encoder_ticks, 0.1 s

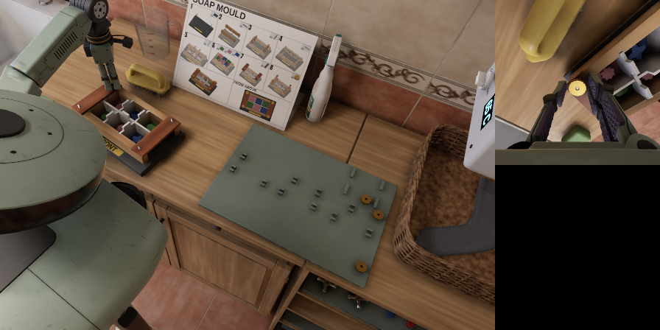R joints -93 105 76 84 75 105 48, 580 412 97, 0 0 -100, -68 -74 0, 38. Torso joints 603. Base. Camera 71 -371 911, 50 27 -82, 56 -82 7
985,3246,2918,3009,2906,3239,2593,38,603,0,0,2048

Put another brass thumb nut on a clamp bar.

988,3255,2912,2999,2900,3248,2595,38,603,0,0,2048
